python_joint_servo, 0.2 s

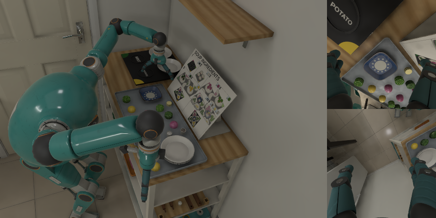R joints 7 141 37 63 -49 110 100, 469 -407 312, 0 0 -100, 0 100 0, 126, tips 0 -75 146, 12 74 147, -12 74 147. L joints 127 109 -85 116 -72 95 17, 418 396 102, 0 1 -100, 95 -30 0, 126, tips 0 93 133, 12 -92 135, -12 -92 135. Torso joints 351. Base. Camera 513 -860 1039, -2 72 -69, 99 10 7
right.servo_j([0.117, 2.462, 0.639, 1.108, -0.852, 1.925, 1.742])
right.gripper.move(0.126)
right.move_thumb(0.000, -0.075, 0.146)
right.move_index(0.012, 0.074, 0.147)
right.move_middle(-0.012, 0.074, 0.147)
left.servo_j([2.217, 1.904, -1.475, 2.017, -1.255, 1.658, 0.294])
left.gripper.move(0.126)
left.move_thumb(0.000, 0.093, 0.133)
left.move_index(0.012, -0.092, 0.135)
left.move_middle(-0.012, -0.092, 0.135)
torso.move(0.351)
base.move(0.000, 0.000, 0.000)

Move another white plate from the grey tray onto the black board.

right.servo_j([0.116, 2.460, 0.639, 1.111, -0.852, 1.923, 1.743])
left.servo_j([2.293, 1.770, -1.535, 2.029, -1.236, 1.627, 0.438])
left.move_thumb(0.000, 0.093, 0.134)
left.move_index(0.012, -0.091, 0.134)
left.move_middle(-0.012, -0.093, 0.134)
torso.move(0.352)
